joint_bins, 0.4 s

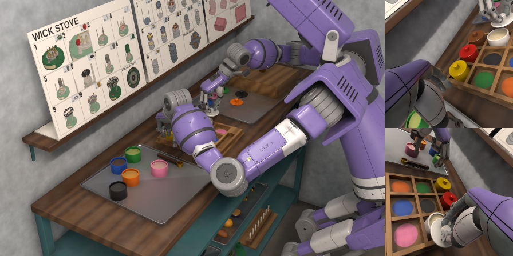R joints 100 42 -69 110 65 -66 20, 527 -53 84, -1 0 -100, 70 71 0, 6, tips 15 36 124, 24 58 125, 6 56 125, -10 41 58. L joints 72 43 -27 104 61 -80 -4, 561 195 73, 1 0 -100, -79 61 -1, 63, tips 15 -8 124, 24 -86 125, 6 -86 125, -10 -40 66. Torso joints 349. Base. Camera -150 1377 924, 40 -76 -51, -88 -47 1

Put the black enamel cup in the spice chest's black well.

129 112 125 115 121 128 130 0 128 128 128 128 128 128 128 128 128 128 129 127 119 153 151 95 154 139 89 168 128 128 128 128 128 128 128 128 128 128 128 128 128 128 128 128
